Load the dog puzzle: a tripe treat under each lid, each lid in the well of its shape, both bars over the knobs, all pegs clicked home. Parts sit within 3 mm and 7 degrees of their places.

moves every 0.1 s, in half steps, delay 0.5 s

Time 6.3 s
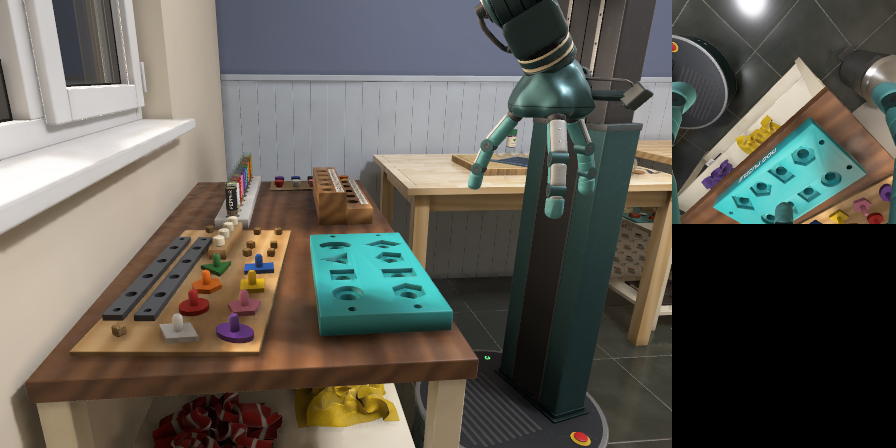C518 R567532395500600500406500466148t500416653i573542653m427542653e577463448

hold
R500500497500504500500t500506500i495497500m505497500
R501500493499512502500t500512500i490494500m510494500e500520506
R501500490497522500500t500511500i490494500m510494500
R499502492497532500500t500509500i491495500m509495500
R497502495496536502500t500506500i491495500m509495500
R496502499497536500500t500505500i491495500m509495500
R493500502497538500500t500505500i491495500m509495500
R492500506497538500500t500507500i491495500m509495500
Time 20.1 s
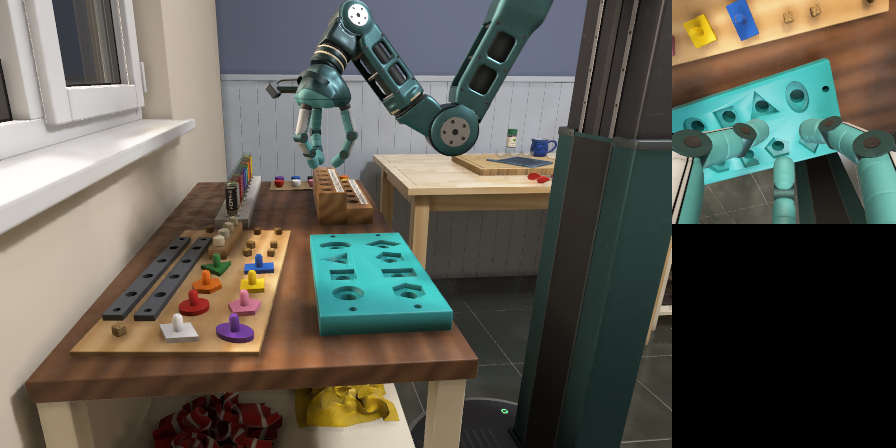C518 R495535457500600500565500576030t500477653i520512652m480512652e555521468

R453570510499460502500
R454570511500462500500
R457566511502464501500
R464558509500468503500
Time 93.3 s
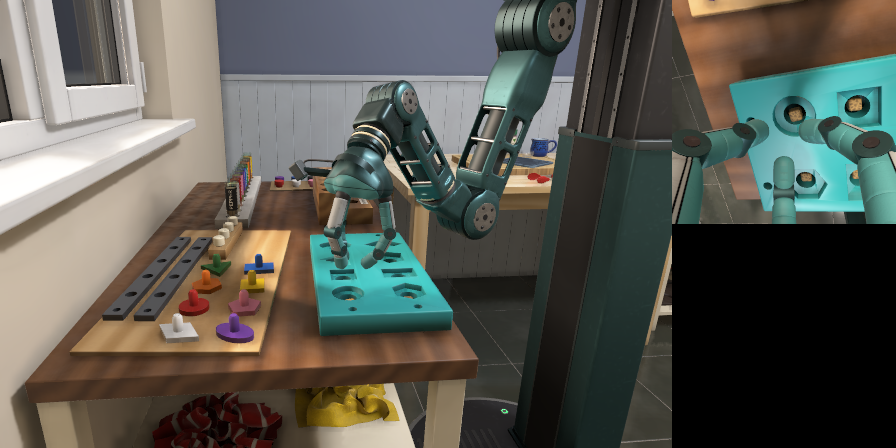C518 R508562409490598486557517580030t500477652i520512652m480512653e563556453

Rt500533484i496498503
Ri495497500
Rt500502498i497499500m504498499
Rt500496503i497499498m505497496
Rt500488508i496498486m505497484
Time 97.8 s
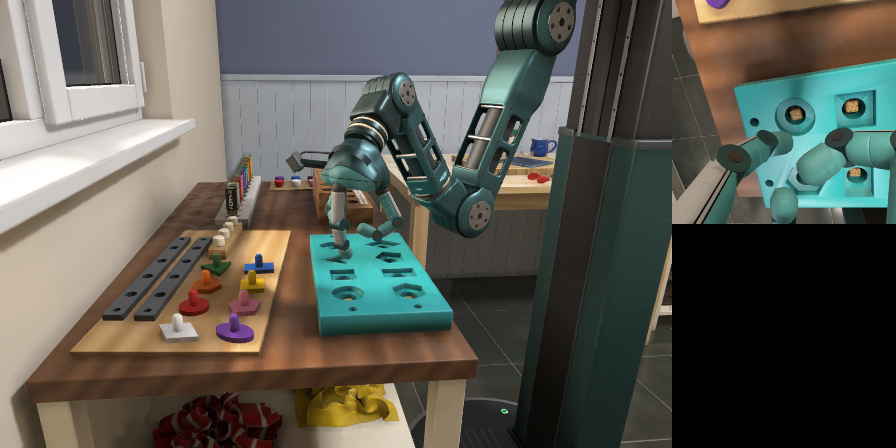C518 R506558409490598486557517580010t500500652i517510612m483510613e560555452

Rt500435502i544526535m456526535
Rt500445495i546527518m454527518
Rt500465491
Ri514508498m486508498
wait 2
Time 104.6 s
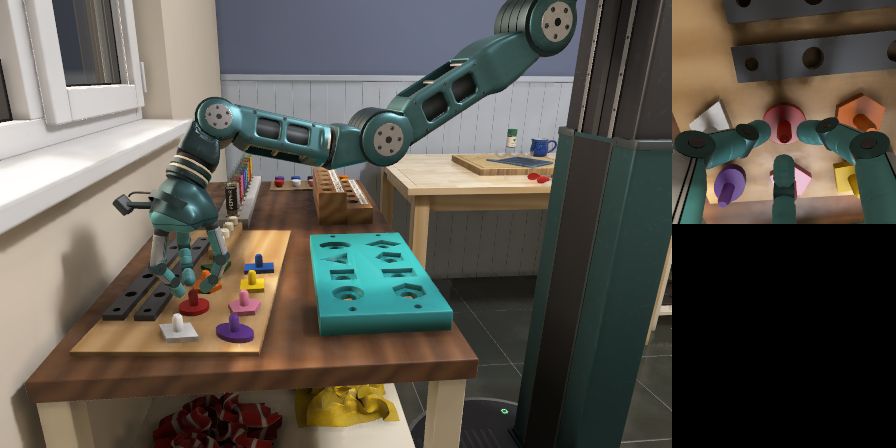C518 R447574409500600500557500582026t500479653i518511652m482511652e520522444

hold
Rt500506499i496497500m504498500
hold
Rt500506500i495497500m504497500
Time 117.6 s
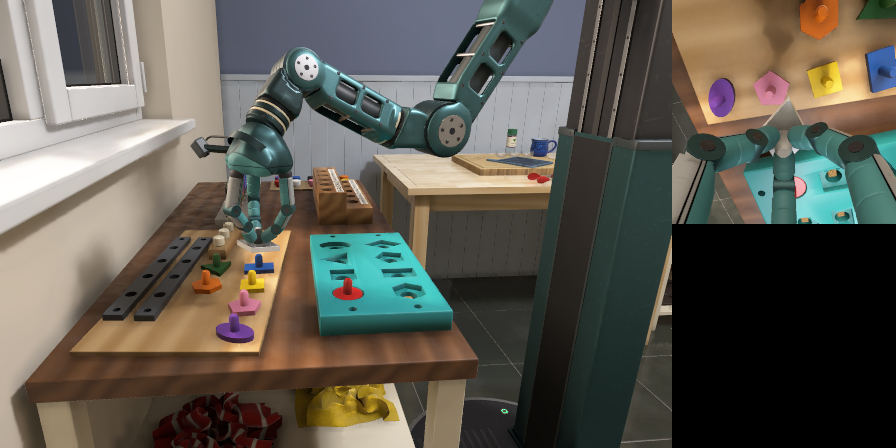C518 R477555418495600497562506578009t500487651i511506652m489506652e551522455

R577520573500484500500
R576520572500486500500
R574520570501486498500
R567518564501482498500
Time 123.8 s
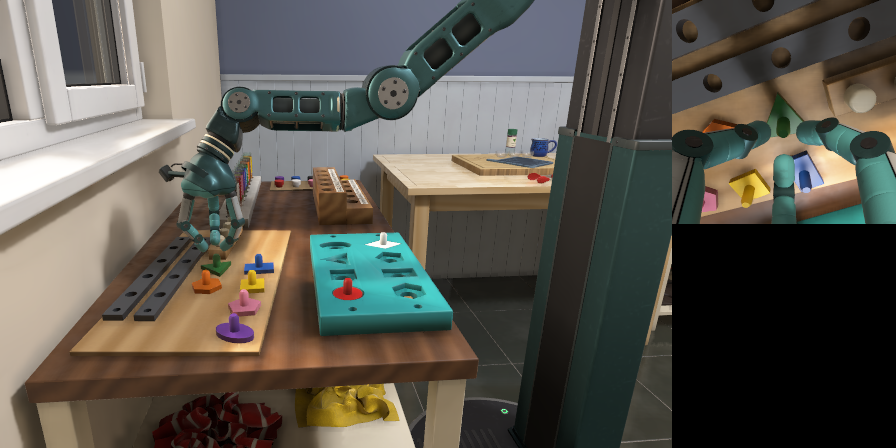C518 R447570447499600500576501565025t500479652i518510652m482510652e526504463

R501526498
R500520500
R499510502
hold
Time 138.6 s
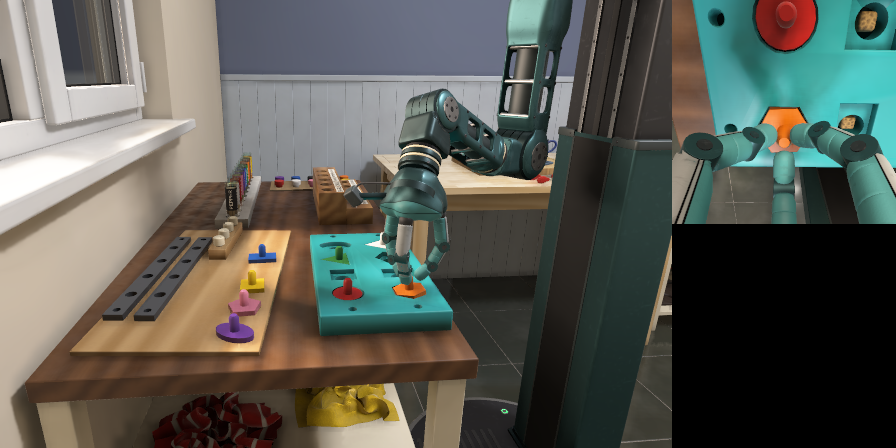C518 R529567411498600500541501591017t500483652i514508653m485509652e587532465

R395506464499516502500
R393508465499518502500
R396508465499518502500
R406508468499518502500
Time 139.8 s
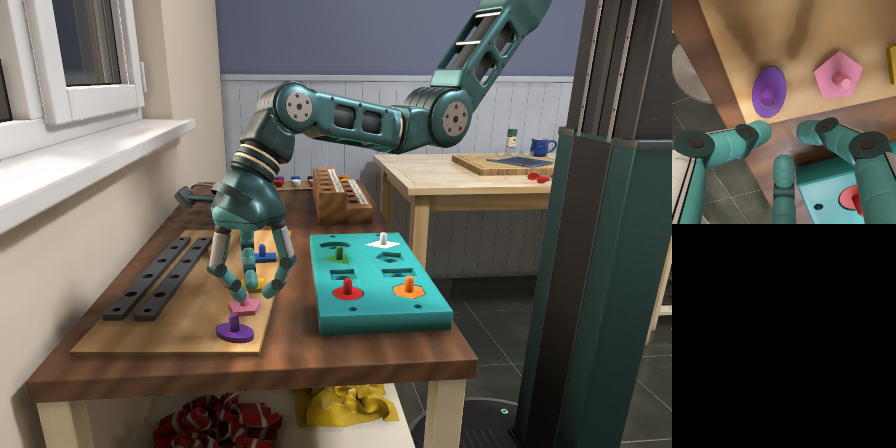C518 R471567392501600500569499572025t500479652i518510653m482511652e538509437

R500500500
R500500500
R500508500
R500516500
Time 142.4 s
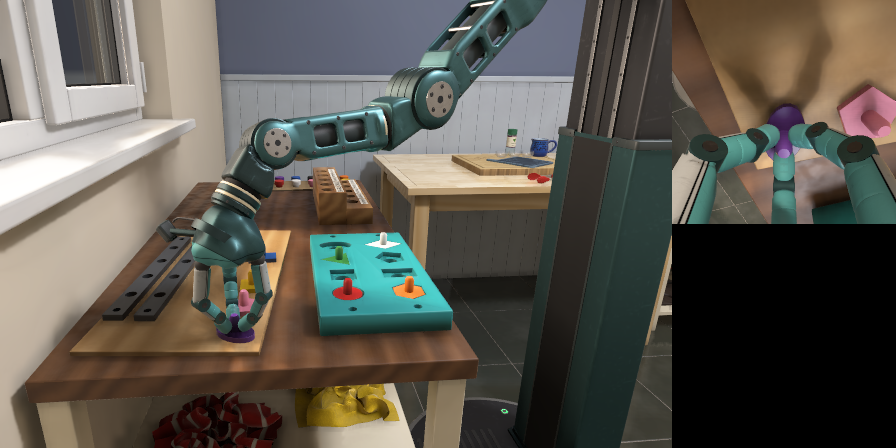C518 R467577390500600500570500572011t500487653i511507653m487507653e535505436

R509444518500498500500
R519450540500492500500
R531466563500486500500t500508496i488493493m511494494
R540480580500482500500t500509495i487492492m512493493
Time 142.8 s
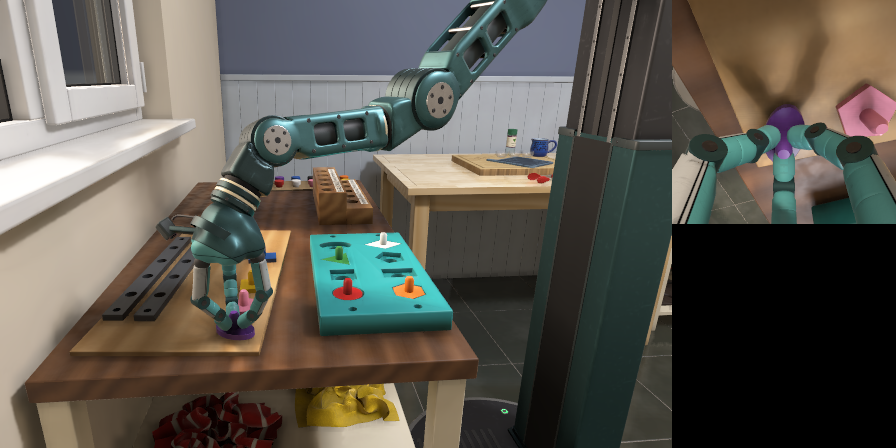C518 R467575390500600500570500572009t500488652i510506652m488507652e536506436

R545488593501478498500t500510495i486492492m513493493
R548494598501478498500
R550496599501478498500
R550496599501478498500
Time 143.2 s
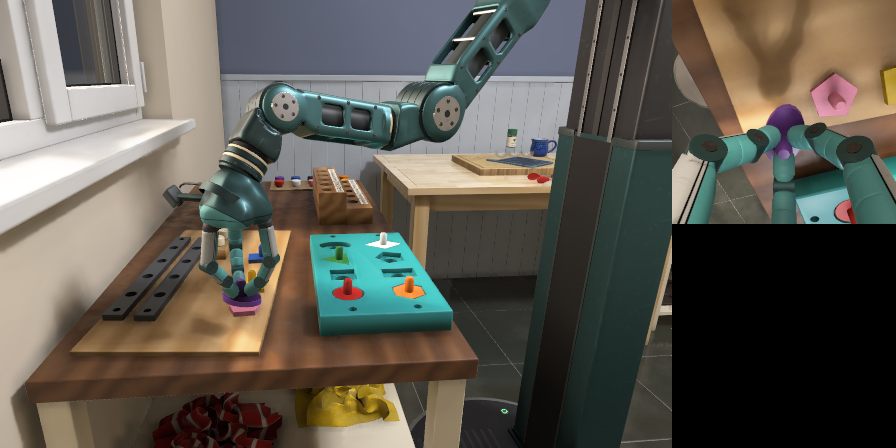C518 R471565399499600500566501575009t500488652i510506652m488507652e541513442

R547494600501478498500
R547496600501478498500
R547496600500478497500
R547496597500478497500
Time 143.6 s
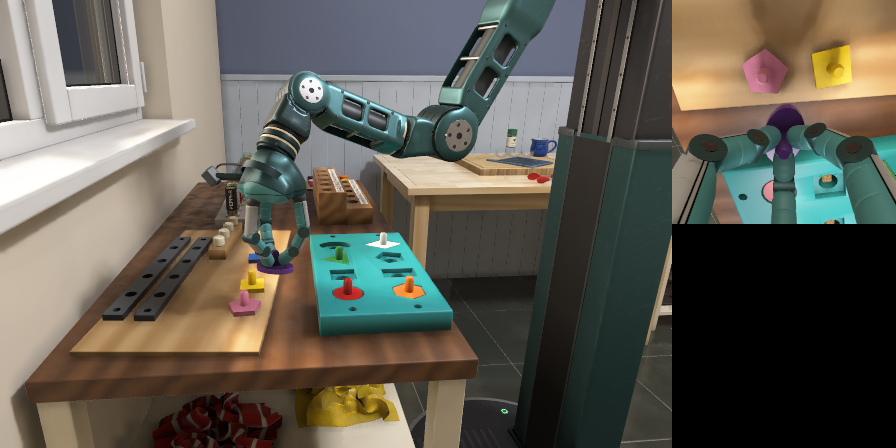C518 R481563419499600500553501585009t500488652i510506652m488507652e552522454

R543498591501478498500
R536502575501480498500
R528506560501482498500
R521518546
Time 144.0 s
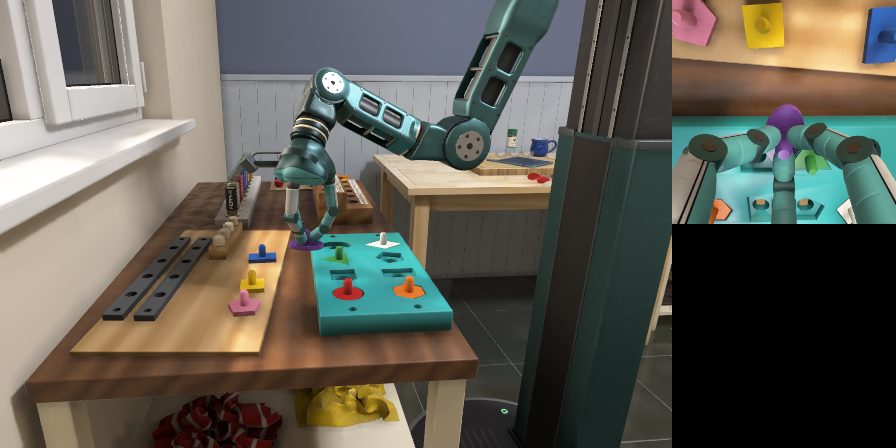C518 R492561440499600499539501592009t500488652i510506652m488507652e561527464

R517528535
R510530519
R502526507
R500516500
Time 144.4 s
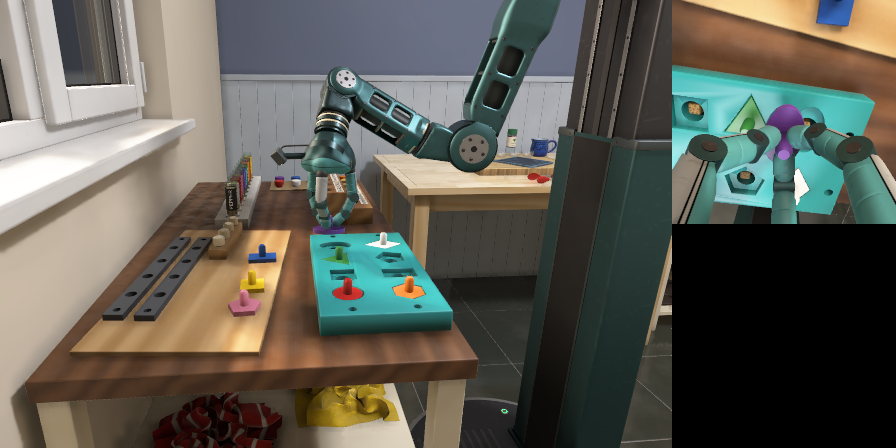C518 R500561457499600499524501597009t500488652i510506652m488507652e566528469

R500506500
hold
hold
R497506500502500501500
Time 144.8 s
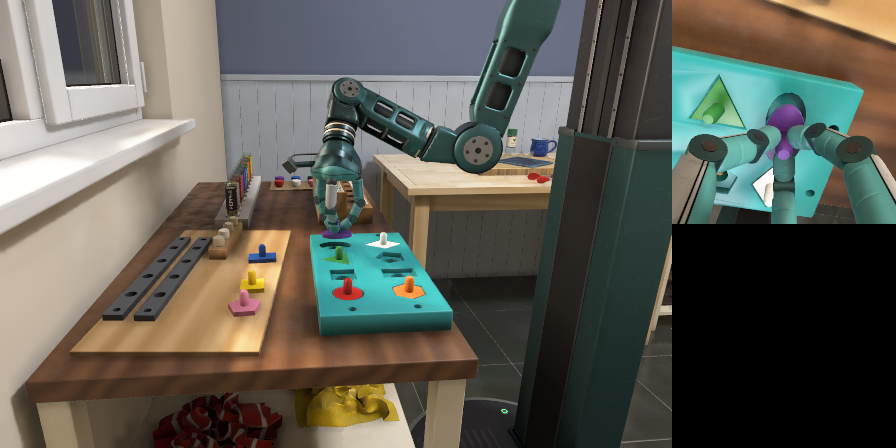C518 R502566462500600499523501597009t500488652i510506652m488507652e569529470

R496512499
R496514499
R497514500
R500514500
R500514500
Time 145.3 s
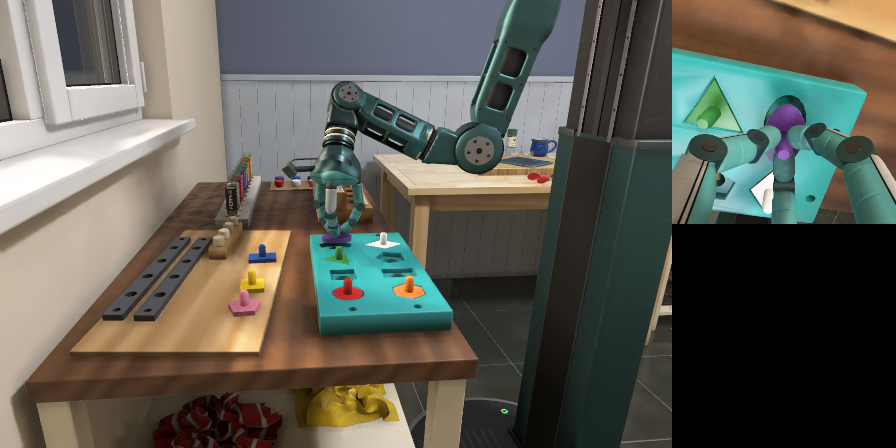C518 R502568462499600500523500597009t500488652i510506652m488507652e569529469

hold
hold
hold
Rt500505498i493496497m507496497
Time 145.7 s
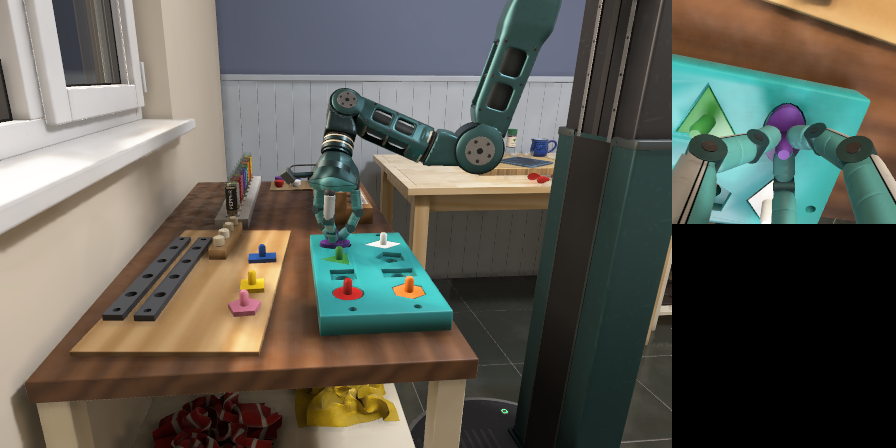C518 R502572462499600500523500597009t500488652i510506652m488507652e570529469

R500498500t500500499i499500500m501500500
Rt500499500i501500500m499500500
R500494500t500499500i501501500m499501500
R500486500t500498500i502501499m498501499
R497476500t500497499i502501499m498501499
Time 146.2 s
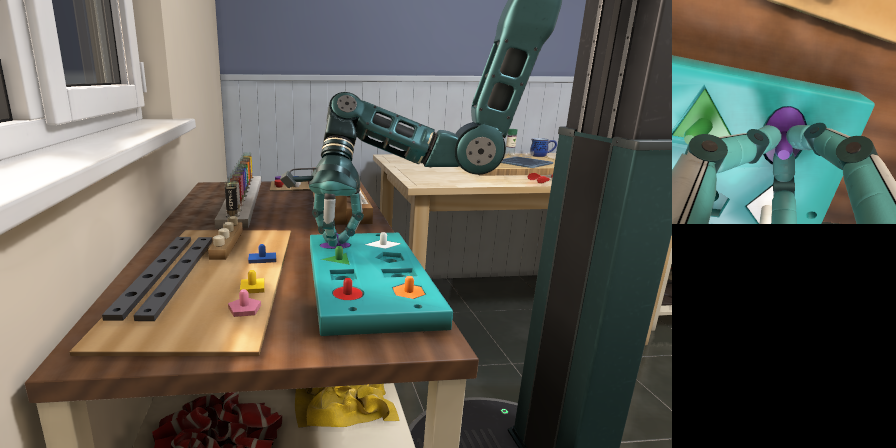C518 R502573462499600500523500597009t500488652i510506652m488507652e570529469

R480464499t500494500i506504500m495503500
R459460496i506503500
R427476494t500496501m497501501
R404496493
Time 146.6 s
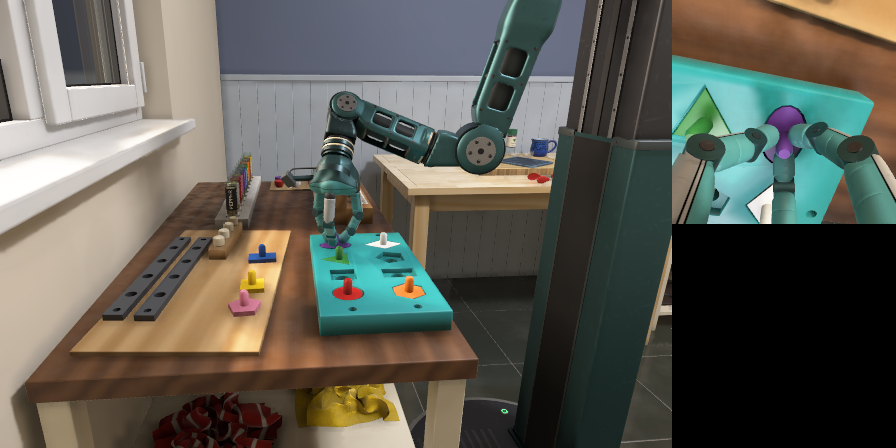C518 R502572462499600500523500597013t500486652i512507653m486508652e570529469

R396508493
R401512493
R420514496499502502500
R439516495
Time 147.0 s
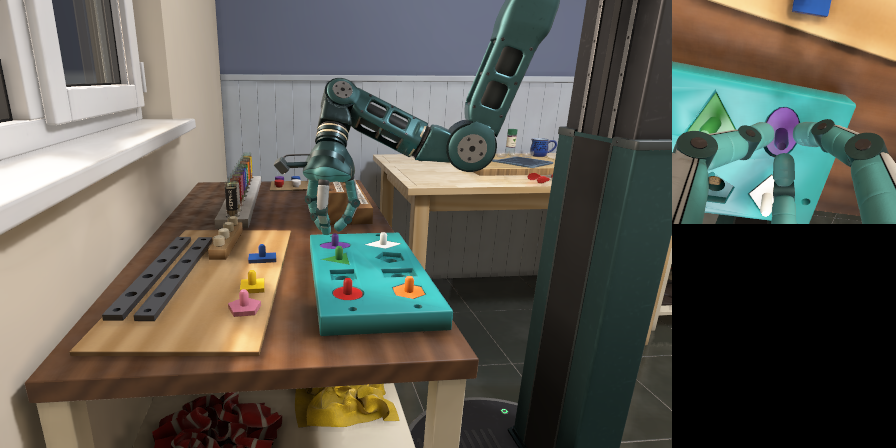C518 R495564461499600500523500597024t500480652i517510652m482511652e560527470

R460518498499500502500
R477516499
R490510499
hold
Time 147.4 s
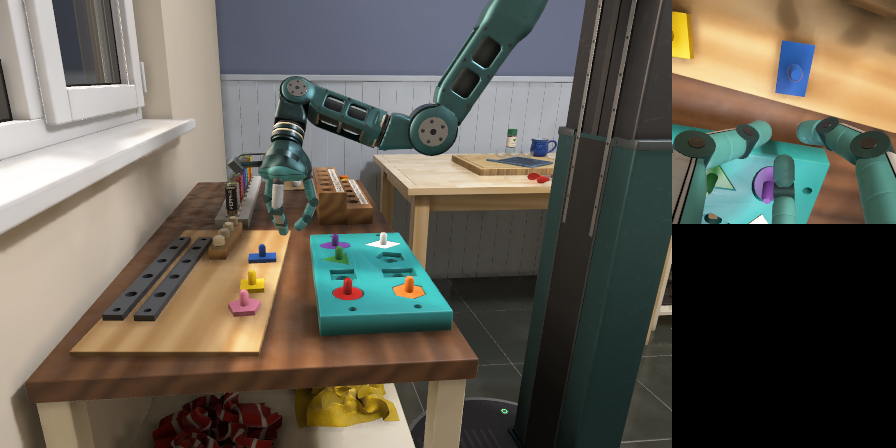C518 R474566460500600500523500597026t500479653i518511652m482511653e542518471

hold
hold
R500508500
R500516500501500498500
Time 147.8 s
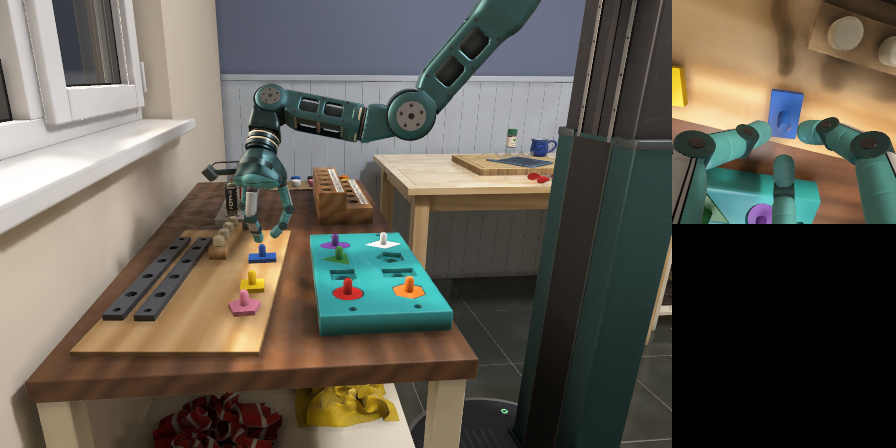C518 R466570460500600500524500597026t500479653i518511652m482511653e536514471

R500524500
R500528500
R501526498
R500518500
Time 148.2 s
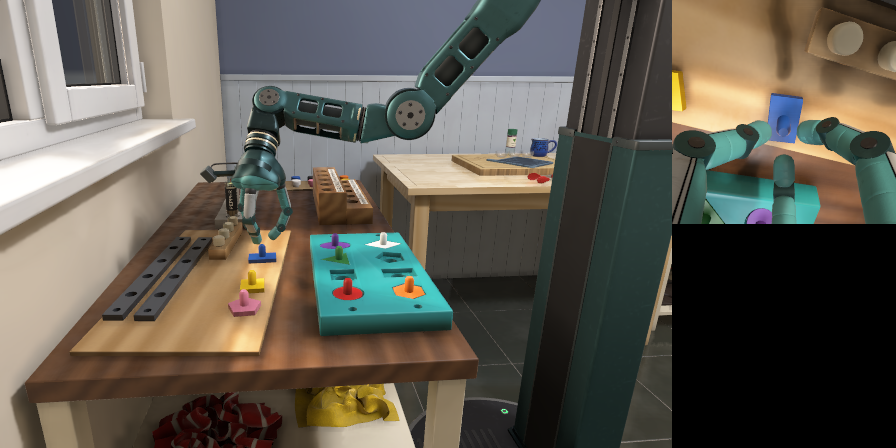C518 R466570460499600500524501597026t500479653i518511652m482511653e536514471

R500510500
hold
hold
hold
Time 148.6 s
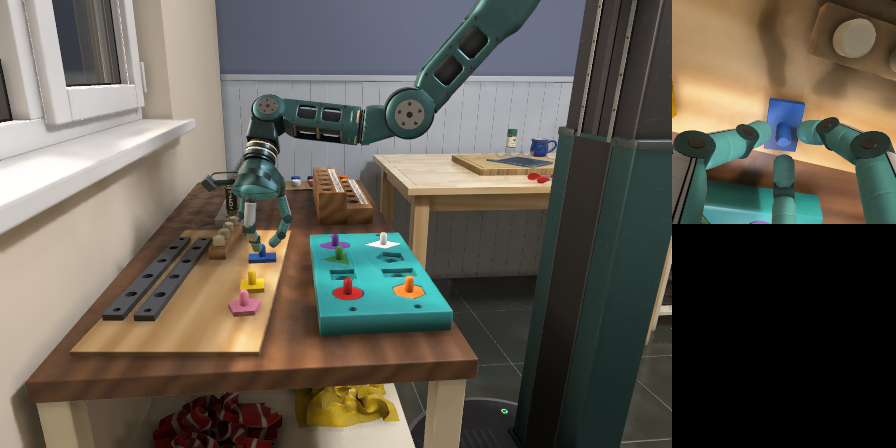C518 R466575460500600500524500597026t500479653i518511652m482511653e536513471

Rt500505500i496498500m505497500
hold
Rt500505500i496498500m505497500
Rt500505500i496498500m505497500
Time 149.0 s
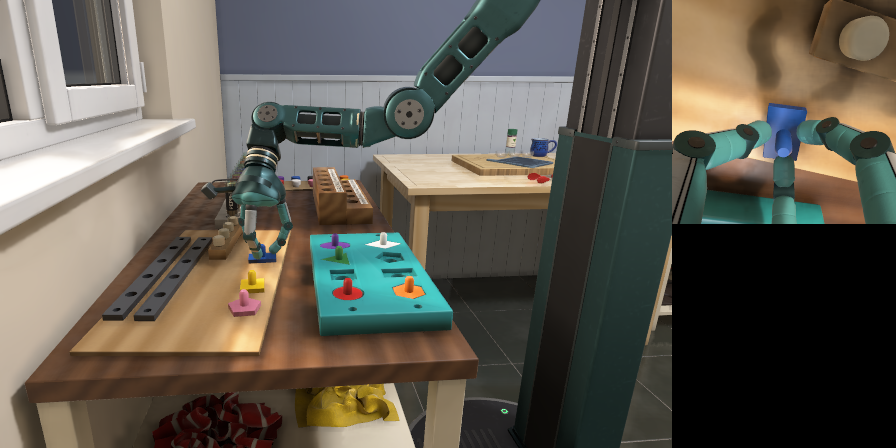C518 R466577460500600500524500597026t500479653i518511652m482511653e536513471

Rt500505500i496498500m505497500
Rt500505500i496498500
Rt500501500i499499500m502499499
Rt500505497i494497497m507496496
Rt500509494i489494493m512493492
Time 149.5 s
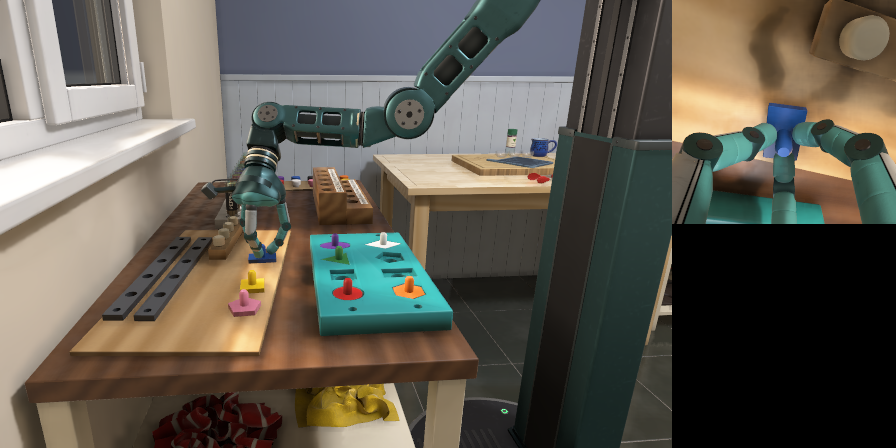C518 R466577460500600500524500597014t500485653i514508652m487508653e536513471

Rt500512493i486492491m515491490
R500494500t500508496i491495495m510494494
R500482500t500507497
R501464498
R501442498
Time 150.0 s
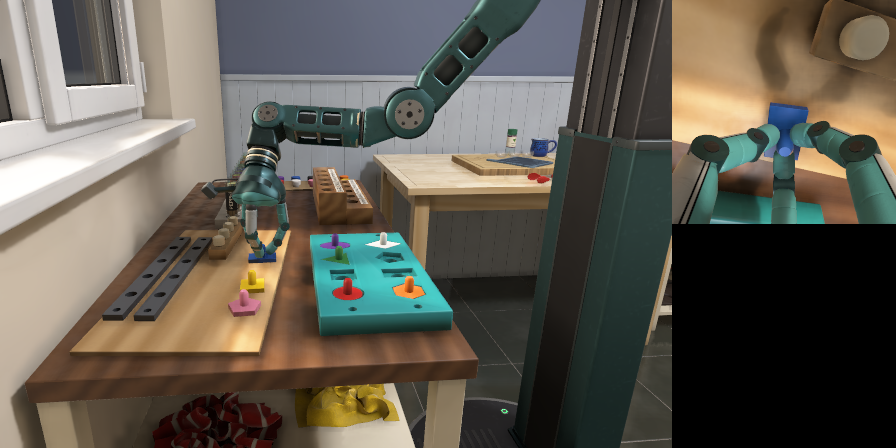C518 R466577460500600500524500597010t500487653i512507653m489507653e536513471

R516436493
R541446482
R568464469500502500500t500509495i489494494m512493493
R587482458t500510495i488493493m513492492
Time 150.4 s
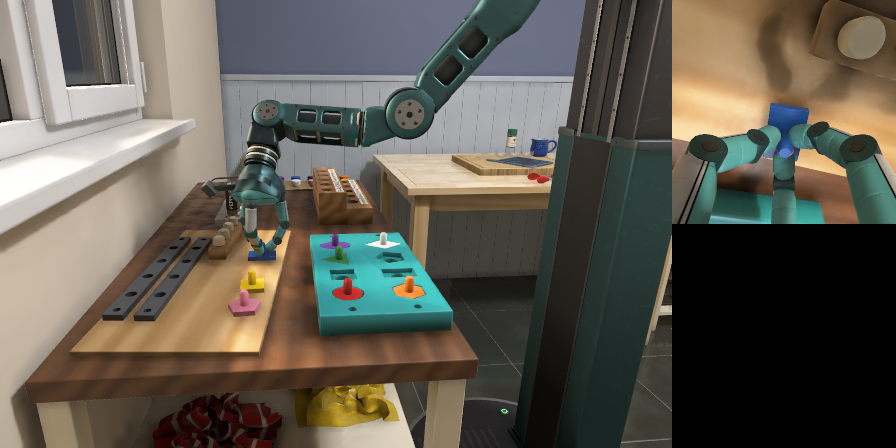C518 R466576460500600500524500597009t500488652i512507652m489506652e536514471

R597494453498502499500t500511495m514492492
R601500452498504499500i487493493
R601500452
R601500452501502498500
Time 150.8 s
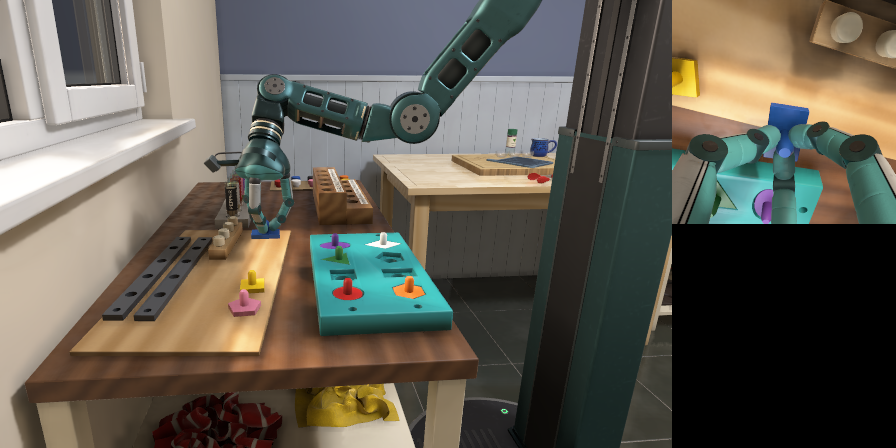C518 R472563457500600500524500597009t500488652i512507652m489506652e543519469

R600502453500502500500
R600502453498504499500
R593502458t500509496i489494494m512493494
R578504463498502499500t500507497i491495496m510494495
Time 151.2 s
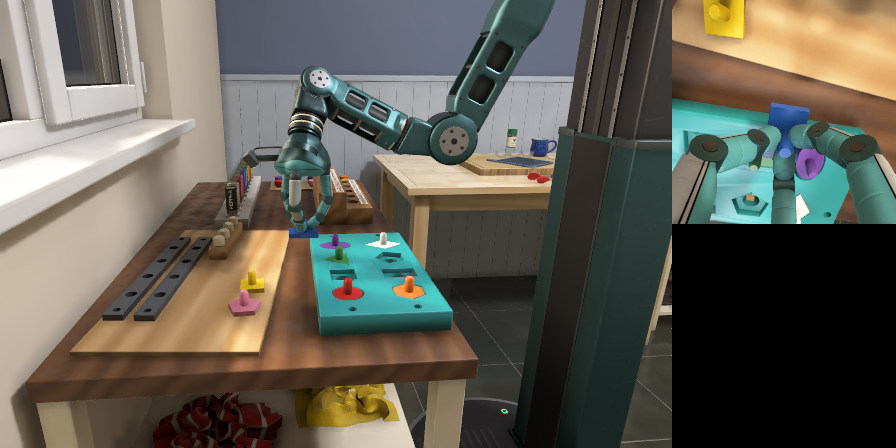C518 R493561446499600500526500596009t500488652i512507652m489506652e562528465

R564512470500502500500i491495495
R549518476t500507496
R535524483
R518526491498500499500
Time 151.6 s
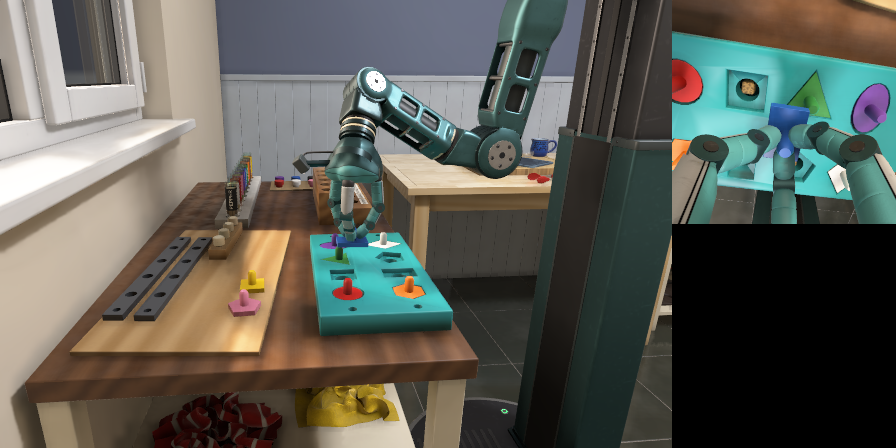C518 R515561436499600500528500596009t500488652i512507652m489506652e581531465

R505520497
R500510500
hold
hold
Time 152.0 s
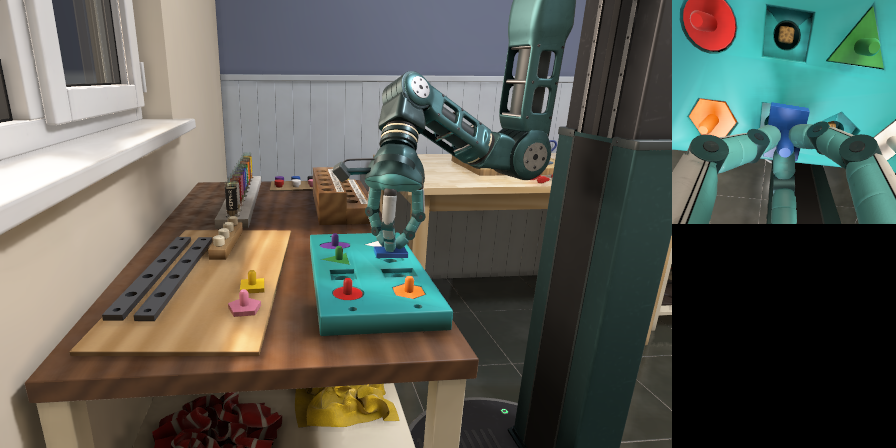C518 R528564430499600500529500596009t500488652i512507652m489506653e592532468

hold
R501506498502496501500
R500514497503494503500
R500518497
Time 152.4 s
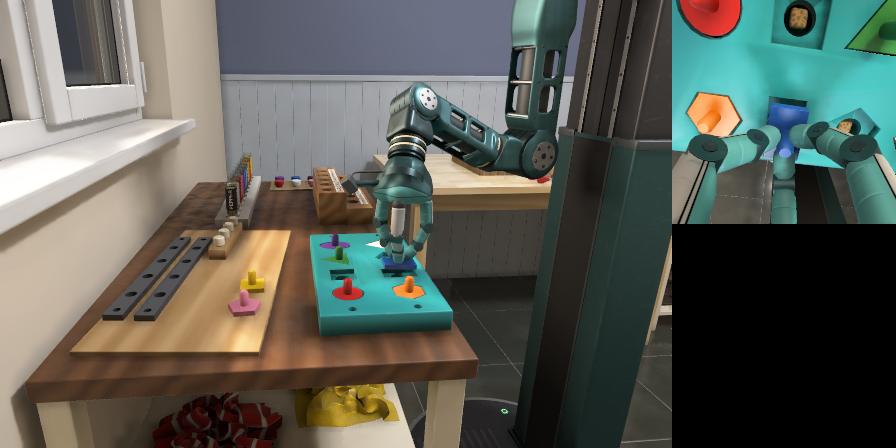C518 R529568429500600500529500596009t500488652i512507652m489506653e593531468

R500518500502498501500
R500516500
R500514500
Rm511493493
Rt500507497m510493494
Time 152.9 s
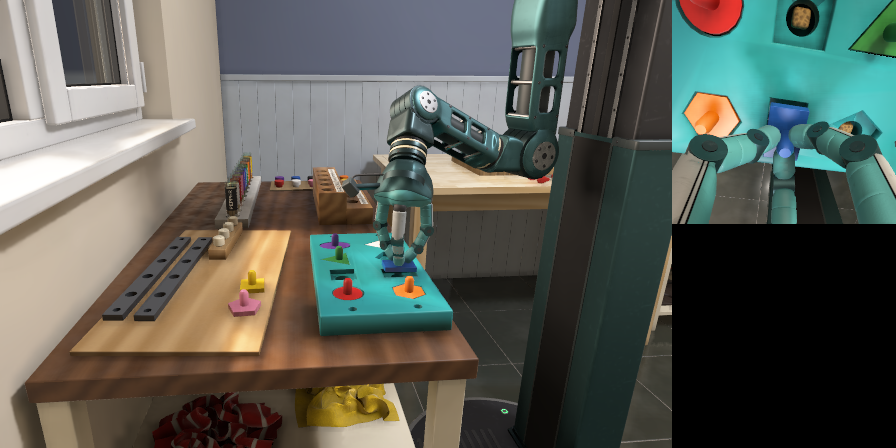C518 R529570429499600501527499596009t500488652i512507652m489506653e593531468

hold
hold
Rt500506498i493496497m508495496
R500498500t500502499i498499499m503498499
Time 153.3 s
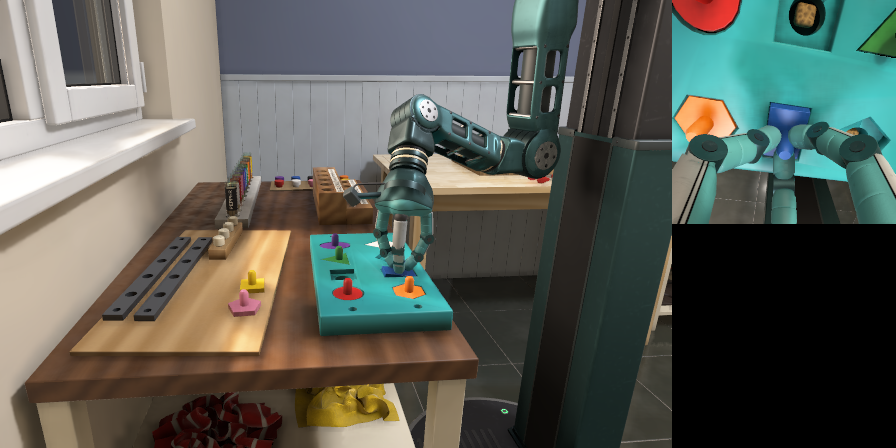C518 R529573429498600501526499596009t500488652i512507652m489506653e594531469

Rt500499500i501500500m499500500
R500496500t500499500m499501500
R500488500t500498499i501501499m498501499
R497478500t500498499i502501499m498501499
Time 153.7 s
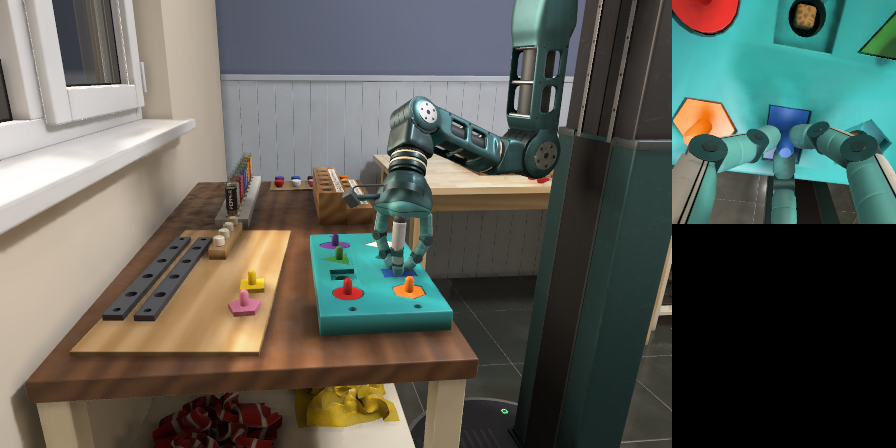C518 R529573429498600501526499596009t500488652i512507652m489506652e594531469

R486466498t500494500i505503500m494503500
R469462500
R442472498t500495501
R419488497t500498500m498501500
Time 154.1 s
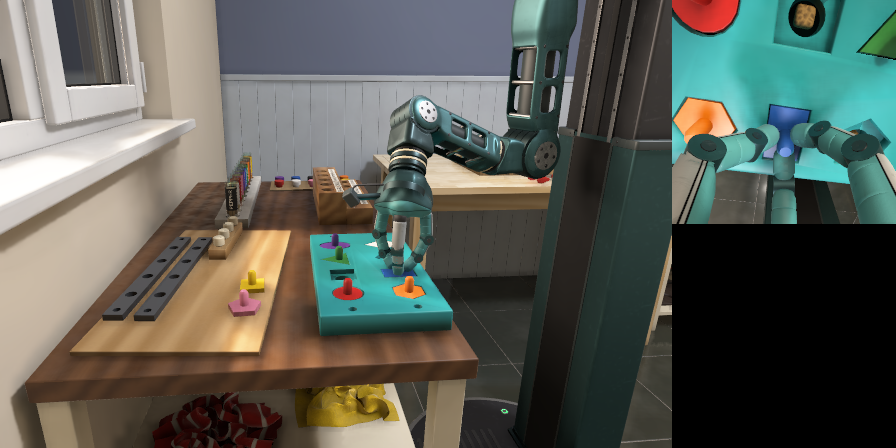C518 R529572429498600501526499596012t500486653i513508652m488507653e594531469

R405500498498500499500
R399504499
R398506498
R398506498
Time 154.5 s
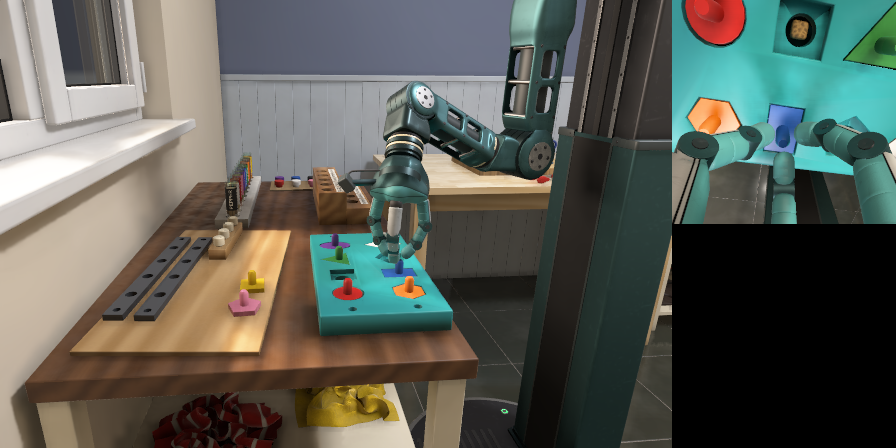C518 R526566429498600501526499596022t500481652i517510652m483510653e589532467

R398506498
R399506499
R409508499498500499500
R420508498
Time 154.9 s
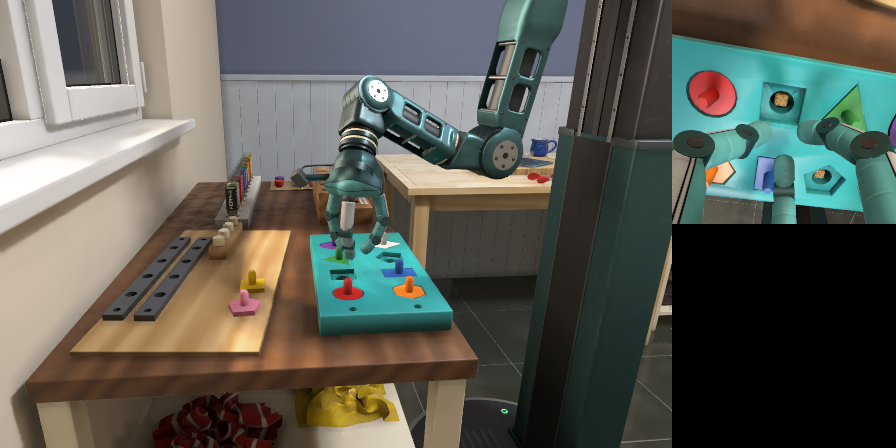C518 R507565429499600501526500596026t500479652i518511652m482511653e571530462

R436508498
R449508499
R464510499
R477510499
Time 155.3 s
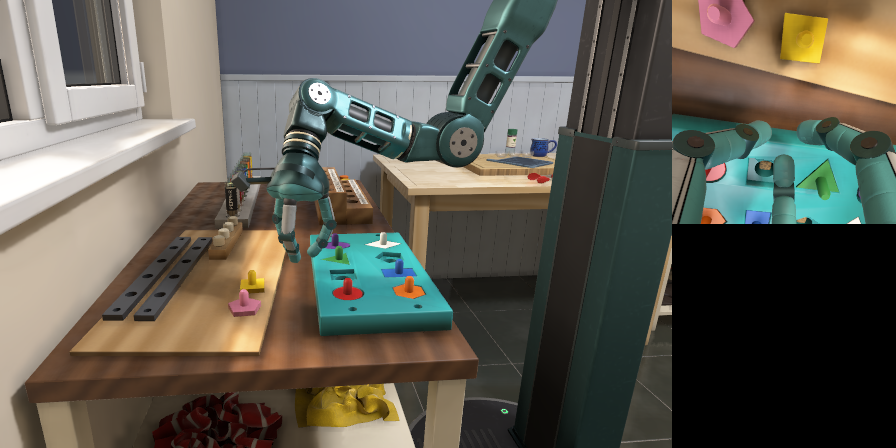C518 R482567428500600501526500596026t500479652i518511652m482511653e548521458

R492508501
hold
hold
hold
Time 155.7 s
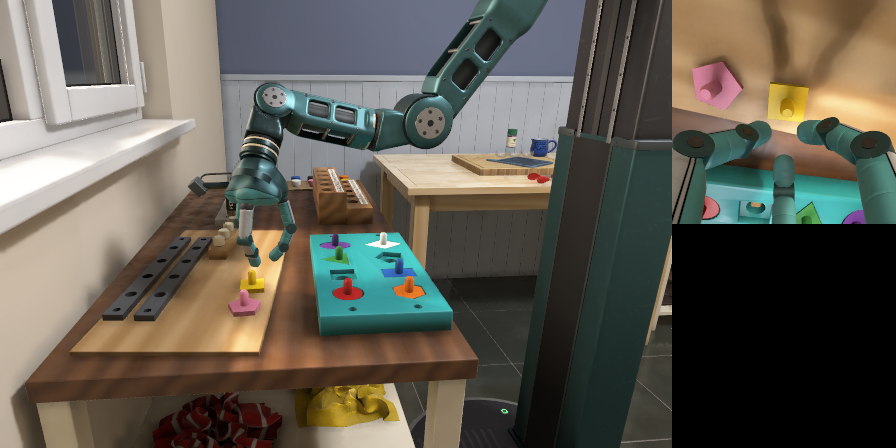C518 R468568428500600500526500596026t500479652i518511652m482511653e537514457

R501508498
R500516497
R500524497
R498528499
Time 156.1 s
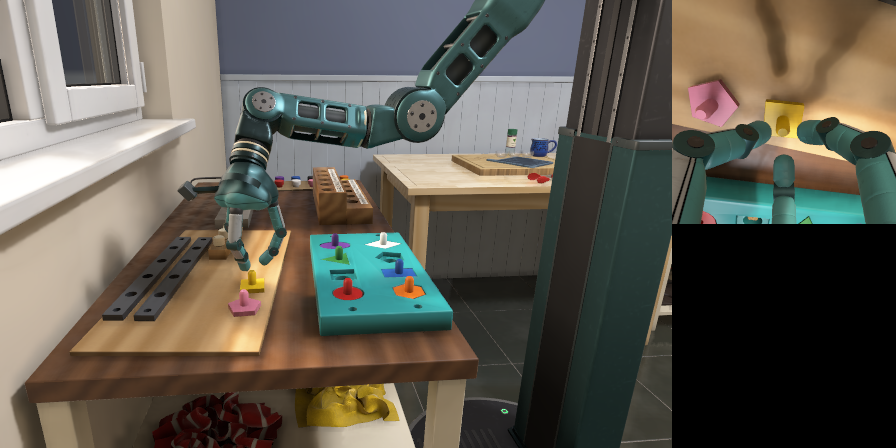C518 R466570428500600500526500596026t500479652i518511652m482511653e536513457

R500526500
R500520500
hold
hold
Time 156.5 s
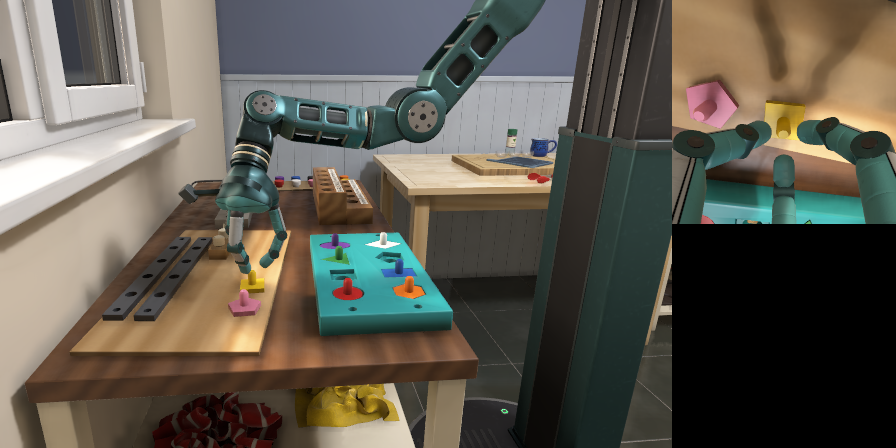C518 R467572428500600500526500596026t500479652i518511652m482511653e536513457

hold
hold
Rt500505500i496498500m505497500
hold
